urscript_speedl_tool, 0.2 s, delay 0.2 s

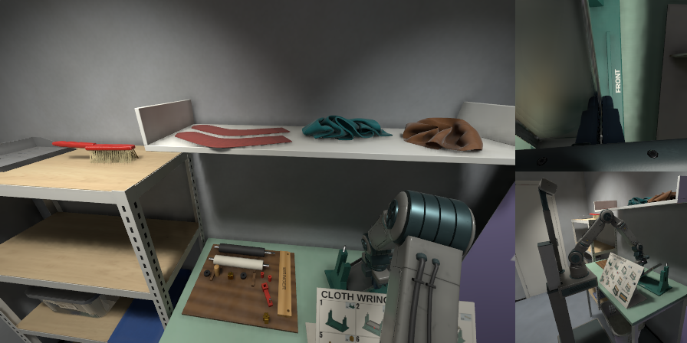R 452 695 471, 26 96 2, 3 2 -100, 3. Base. Camera 806, 0 42 91, 100 0 0

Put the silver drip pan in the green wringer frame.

speedl(in_tool([-0.013, 0.004, 0.012, -0.05, -0.07, 0.06]), a=5)
rq_move(255)
set_base([0.000, 0.000, 0.00])
